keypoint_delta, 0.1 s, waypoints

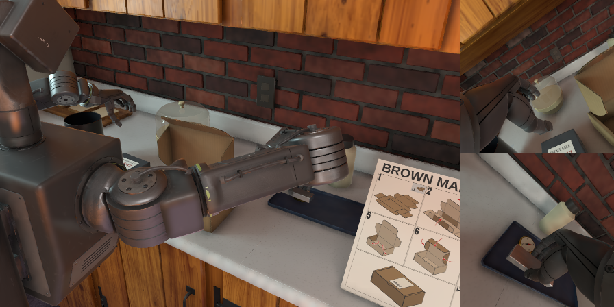R 186 614 977, 0 100 0, 66 0 75, 22, tips 13 16 105, 18 50 105, 4 52 106, -10 53 102, -23 46 92. L -306 444 1099, 36 91 22, -44 37 -82, 54, tips 12 -6 105, 18 -72 106, 3 -73 106, -10 -73 102, -23 -75 91. Base. Camera 1589, 0 46 89, 100 0 0

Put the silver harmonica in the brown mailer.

R500473501510501509491501488t502531490i498485493m500490496r500497499l500500500 L500501501t500500500i500500500m500500500r500500500l500500500 B500500500
